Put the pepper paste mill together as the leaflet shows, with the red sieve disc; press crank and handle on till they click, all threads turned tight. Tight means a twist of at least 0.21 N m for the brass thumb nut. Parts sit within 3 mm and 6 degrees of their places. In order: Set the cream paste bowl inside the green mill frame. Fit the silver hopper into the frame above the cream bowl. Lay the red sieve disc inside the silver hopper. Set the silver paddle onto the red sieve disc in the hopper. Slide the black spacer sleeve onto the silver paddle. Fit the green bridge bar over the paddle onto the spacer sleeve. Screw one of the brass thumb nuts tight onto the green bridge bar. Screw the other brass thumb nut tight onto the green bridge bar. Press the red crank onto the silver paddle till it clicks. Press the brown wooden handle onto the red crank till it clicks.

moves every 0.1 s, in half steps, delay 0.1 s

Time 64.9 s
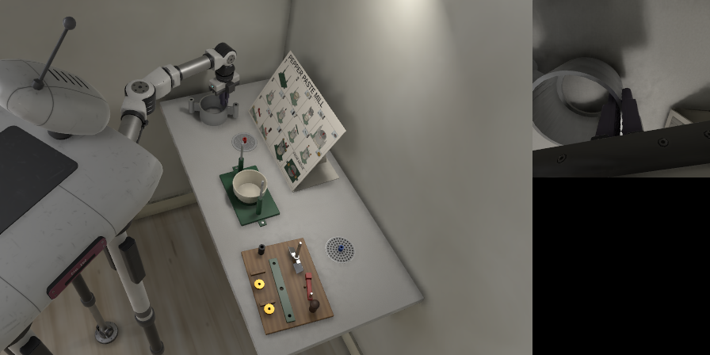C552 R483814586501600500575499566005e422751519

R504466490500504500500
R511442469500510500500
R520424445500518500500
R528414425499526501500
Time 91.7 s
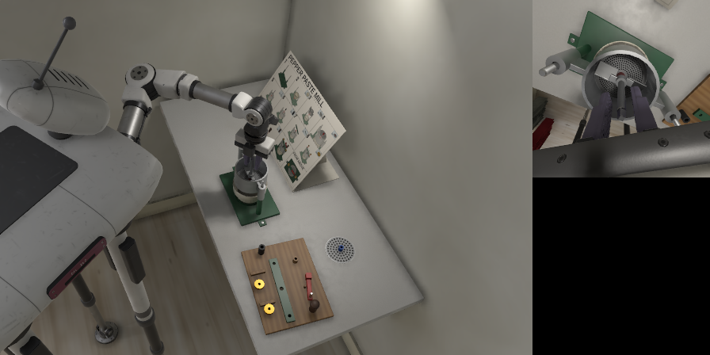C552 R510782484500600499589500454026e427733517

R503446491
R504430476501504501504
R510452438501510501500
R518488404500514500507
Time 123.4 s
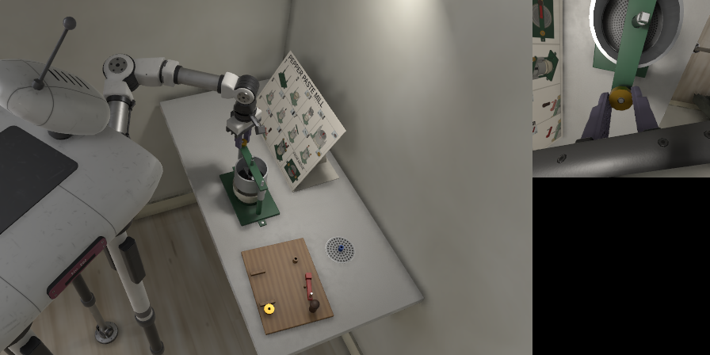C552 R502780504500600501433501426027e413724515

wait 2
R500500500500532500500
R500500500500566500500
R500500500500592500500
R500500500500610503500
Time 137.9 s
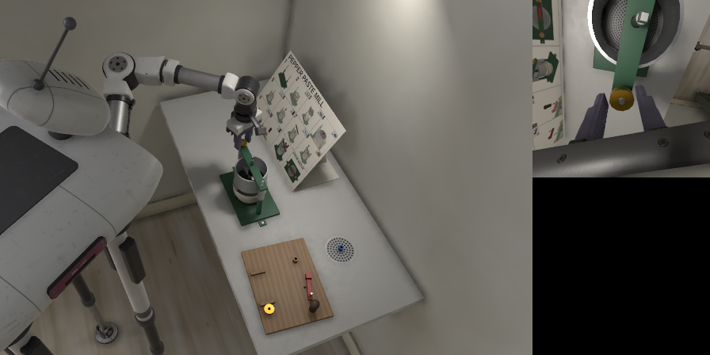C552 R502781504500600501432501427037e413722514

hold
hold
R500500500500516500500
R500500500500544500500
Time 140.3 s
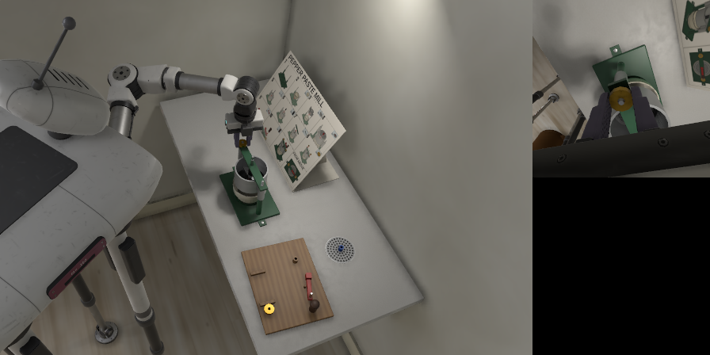C552 R502781504500600501599500515027e414735518

R500502500500610503500e500484497
R500502500500610503500
R499502501500610503500
R500502500500610503500
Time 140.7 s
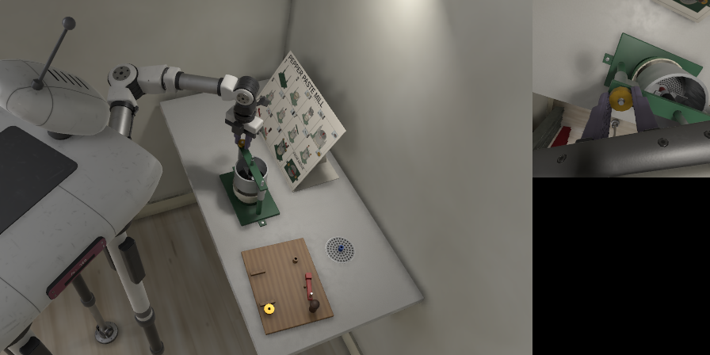C552 R502781504500600501578500437027e415735518

R500502500500600503500
R500502500500586503500
R500502500500560500500
R499502501500526500500
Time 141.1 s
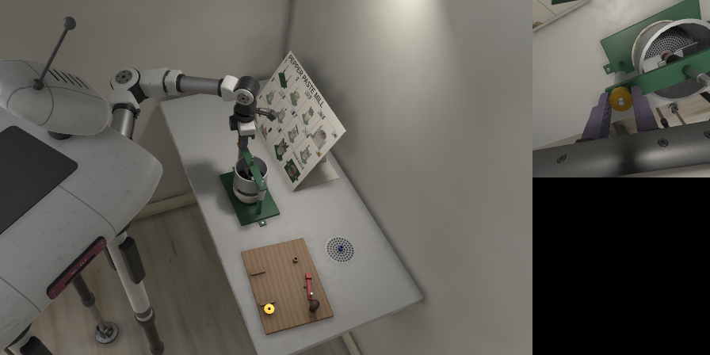C552 R502781504500600501515501401027e416740519

hold
hold
R500502500500500500510
hold
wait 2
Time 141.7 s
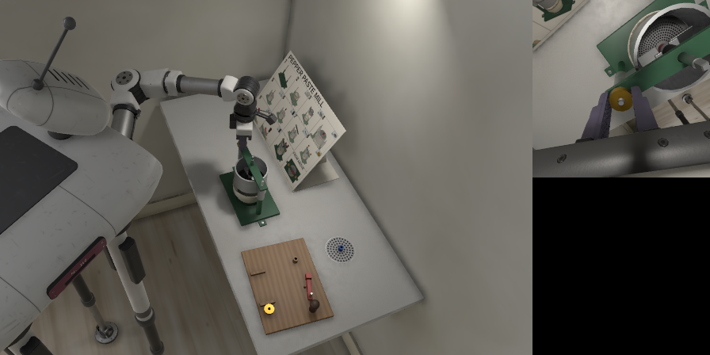C552 R502781504500600501502501400027e416740519

hold
hold
R500498500500494500500
R500498500500470500500
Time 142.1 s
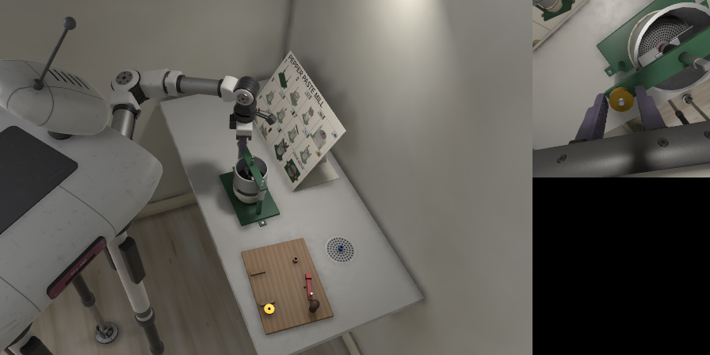C552 R502781504500600501503501400037e416741519

R500500500500440500500
R500500500500414500500
R500500500500398500500
R500500500501390499500
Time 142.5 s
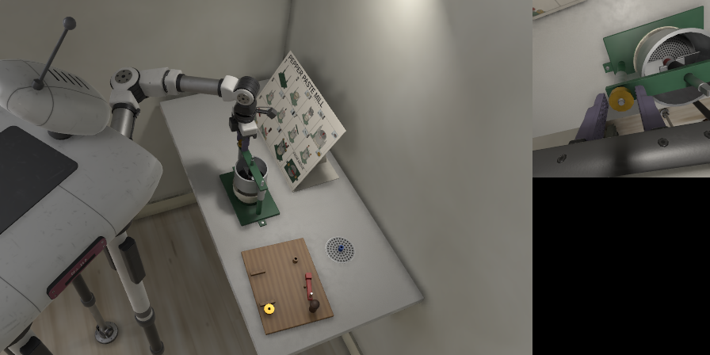C552 R502781504500600501542501409037e415738518

R499500501501390499500
R500500500500390500500
R500498500500390500500
R500500500501390499500
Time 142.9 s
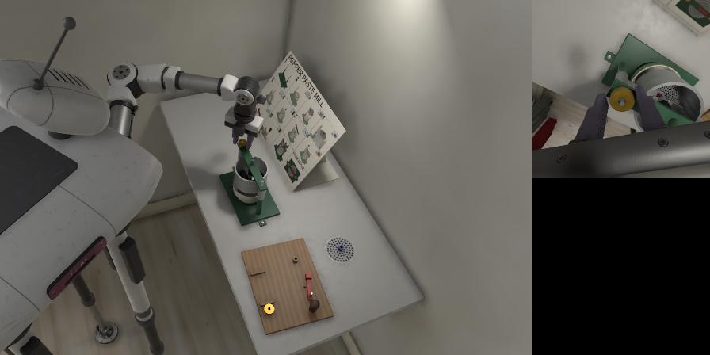C552 R502781504500600501595501470037e414733517

R500500500501390499500
R501500499499390499500
R500500500499388499500
R500498500501388499500
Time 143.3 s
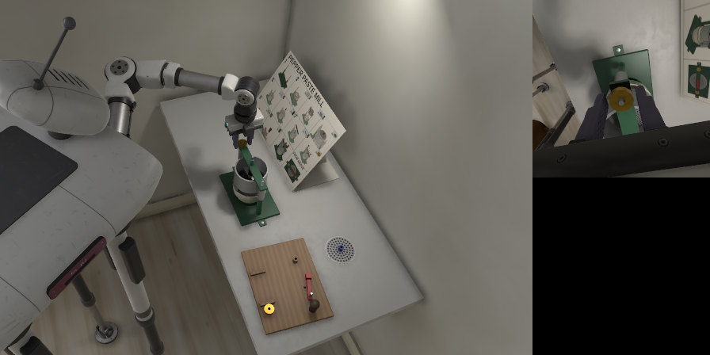C552 R502781504500600501587500550037e414727516

R500500500501390499500e500476492
R500500500500390500500e500500500
R501500501500390500500
R501500501501390499500e500500500
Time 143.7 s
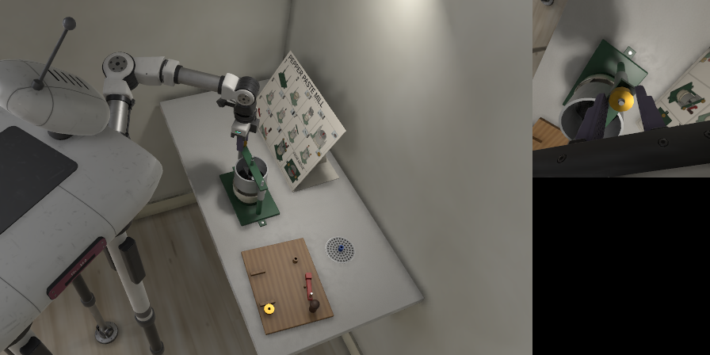C552 R502781504499600501521499598037e413722514

R500498500501390499500e497508503
R500500500500390497500
R500500500500390500500e499502501
R499500499500390500500e501504501
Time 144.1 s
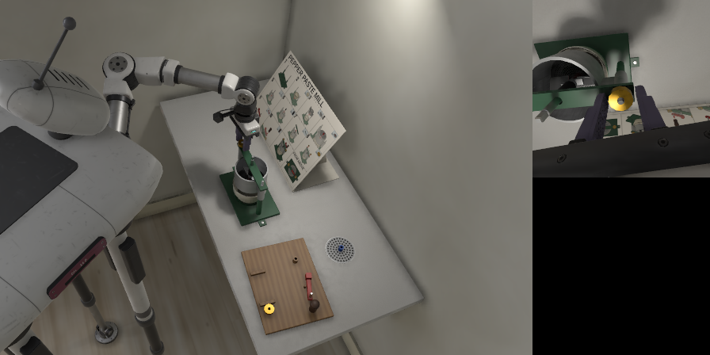C552 R502781504500600501442499581037e413721514

R500502500500392500500e500506503
R500500500501406499500e500510503
R500500500501424499463
R500500500500456500500
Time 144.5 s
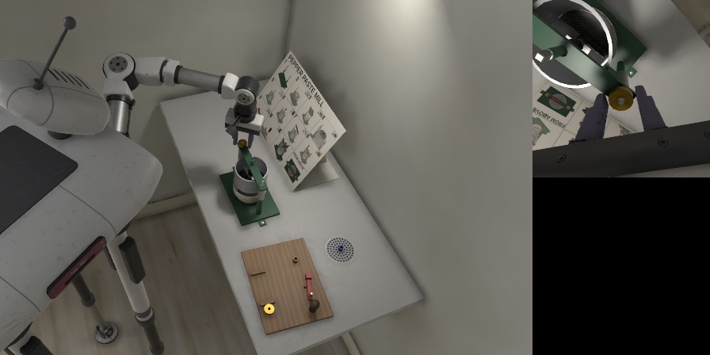C552 R502781504500600501401500516037e413723515

hold
hold
hold
hold
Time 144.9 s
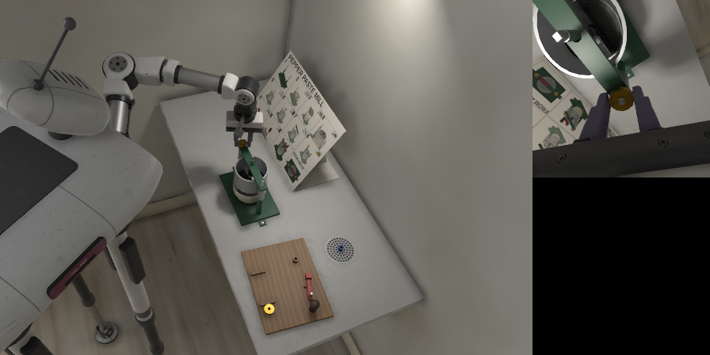C552 R502781504500600501400500497027e413722514

R500500500500504500500
R500500500500530500500
R500500500500560500500
R500500500500586500500
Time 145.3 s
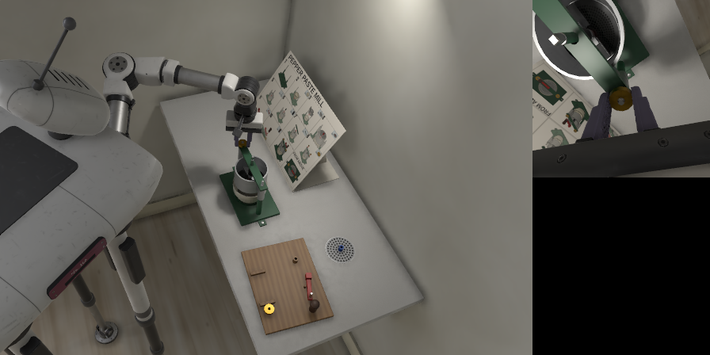C552 R502781504500600501400500506027e413723514

R500500500499602501500
R500500500499610501500
R500502500499610501500
R500502500499610501500
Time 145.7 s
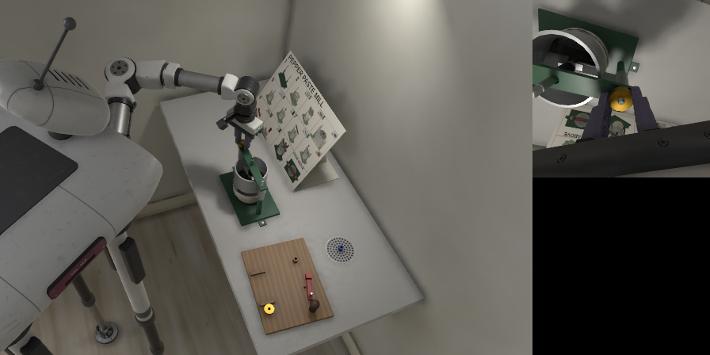C552 R502781504500600501430499571027e414729516

R500502500499612501500
R500502500500612503500e506534508
R499502501500610503500
R499502501499610501500e501506501
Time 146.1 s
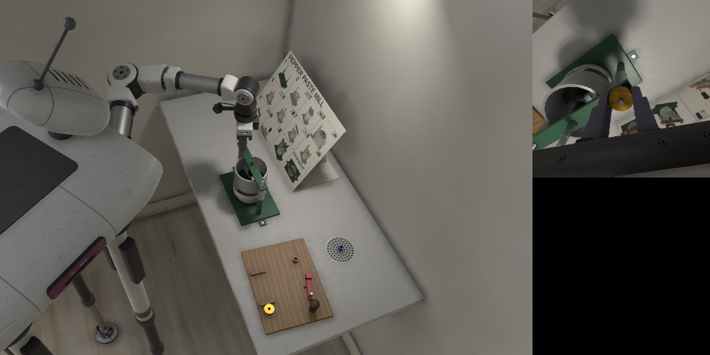C552 R502781504500600501506499600027e415735518

R499502501499610501500e497486497
R499502501499610501500
R499502501499610501500
R499502501500612503500e501494499
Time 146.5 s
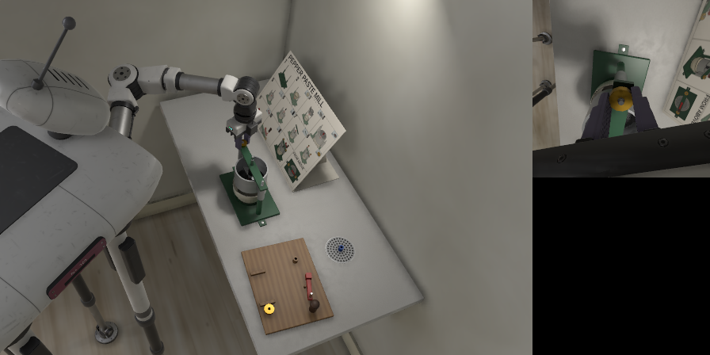C552 R502781504500600501578499563027e415736518

R499502501500612503500e500486497
R499502501500610503500
R499502501500610503500e504506501
R499502501500610503500e501490499
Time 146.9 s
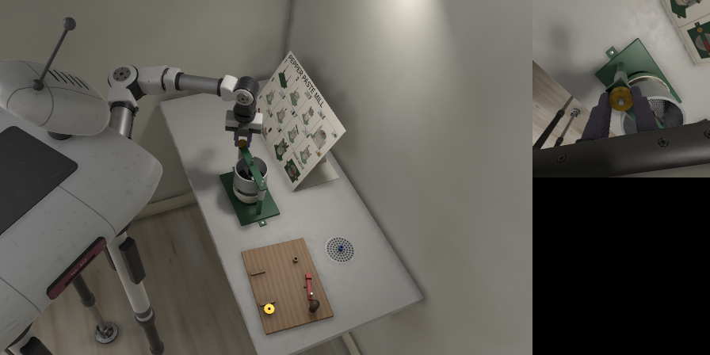C552 R502781504501600501599500485027e415736518

R499502501500610503500
R499502501500610503500
R499502501500608503500
R500502500501596501500
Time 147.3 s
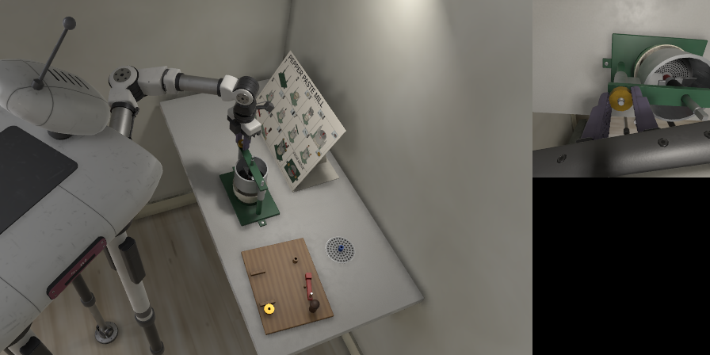C552 R502781504501600500555500417027e415738518

R500502500501576501500
R500502500501544501500
hold
hold
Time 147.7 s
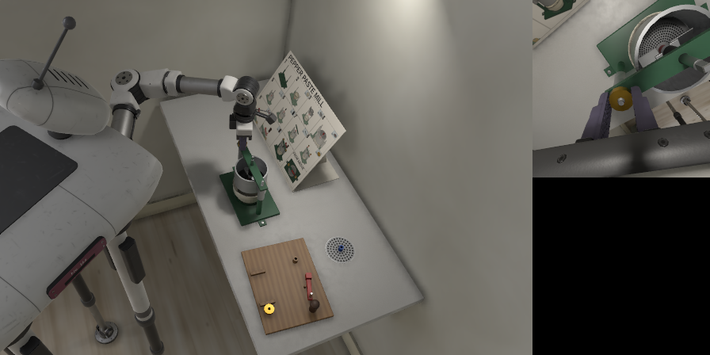C552 R502781504500600500503500400027e416741519

hold
R500502500501500501510
hold
hold
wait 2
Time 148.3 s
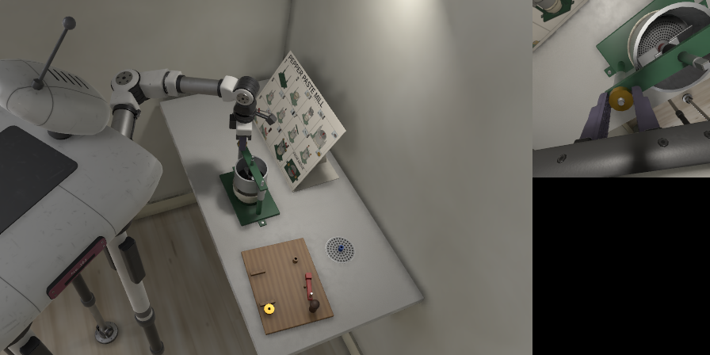C552 R502781504500600501502501400036e416741519

hold
R500500500500482500500
R500500500500454500500
R500500500500426500500
